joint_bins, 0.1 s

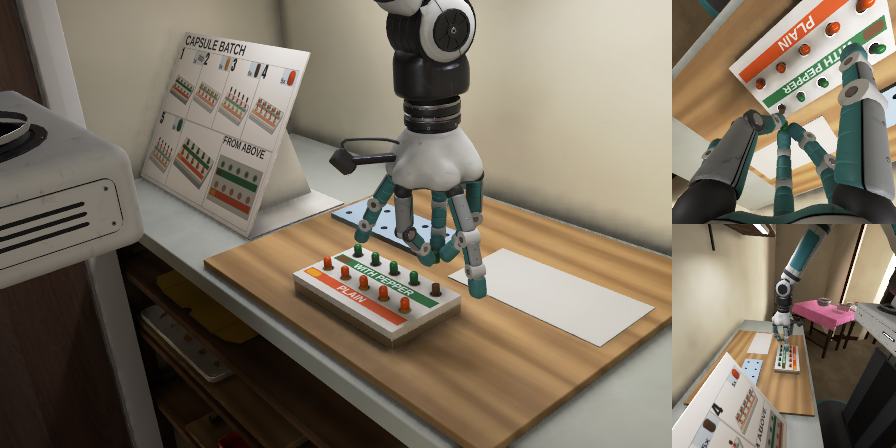R joints 12 33 120 1 27 -13, 495 -93 92, 0 0 -100, 100 1 0, 7, tips 0 -11 147, 93 -30 144, 7 10 147, -7 10 147, -89 -29 145. Torso joints 807. Base. Camera 1 -589 451, 53 74 -41, 79 -61 -8

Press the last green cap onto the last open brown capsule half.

128 128 128 128 128 128 0 128 128 128 128 128 128 128 128 128 128 128 128 128 128 128 128 128 128 128
